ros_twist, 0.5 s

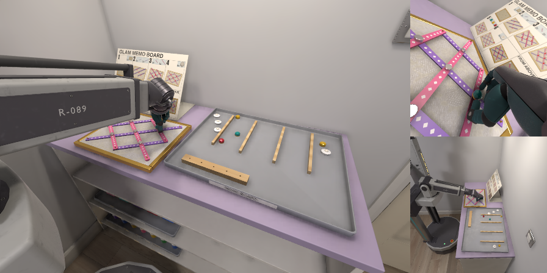R 587 157 30, 1 0 -100, 61 79 1, 12, tips 18 26 104, 17 69 106, 6 36 86, -9 31 78, -18 32 69. Base. Camera 124 -349 458, 69 42 -58, 51 -86 -1

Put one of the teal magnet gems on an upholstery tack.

twist: {linear: {x: 0.000, y: 0.001, z: 0.031}, angular: {x: 0.00, y: 0.00, z: 0.00}}
gripper: {position: 0.010}
thumb: {thumb_x: 0.000, thumb_y: 0.004, thumb_z: 0.000}
index: {index_x: 0.002, index_y: -0.007, index_z: -0.001}
middle: {middle_x: 0.000, middle_y: 0.000, middle_z: 0.000}
ring: {ring_x: 0.000, ring_y: 0.000, ring_z: 0.000}
little: {little_x: 0.000, little_y: 0.000, little_z: 0.000}
cmd_vel: {linear: {x: 0.000, y: 0.000}, angular: {z: 0.000}}
